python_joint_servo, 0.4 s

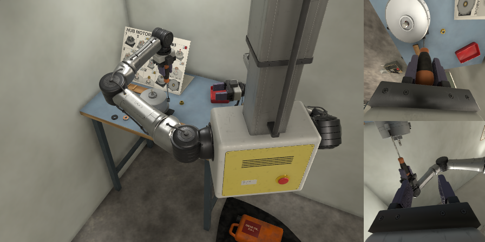R joints 47 27 -56 111 110 -33 -48, 452 63 1008, -3 100 0, -100 -3 0, 56. L joints 99 47 -85 90 96 -101 -102, 566 290 1068, 0 0 -100, 56 -83 0, 29. Torso joints 272. Base. Camera -668 272 1922, 72 -3 -69, -8 -100 -4
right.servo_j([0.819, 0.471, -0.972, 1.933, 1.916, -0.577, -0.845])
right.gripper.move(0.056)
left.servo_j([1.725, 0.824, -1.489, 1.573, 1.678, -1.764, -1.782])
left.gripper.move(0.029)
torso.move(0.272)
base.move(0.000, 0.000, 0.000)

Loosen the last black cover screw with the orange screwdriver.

right.servo_j([0.818, 0.472, -0.972, 1.934, 1.916, -0.577, -0.845])
left.servo_j([1.733, 0.836, -1.506, 1.587, 1.685, -1.751, -0.839])
left.gripper.move(0.023)
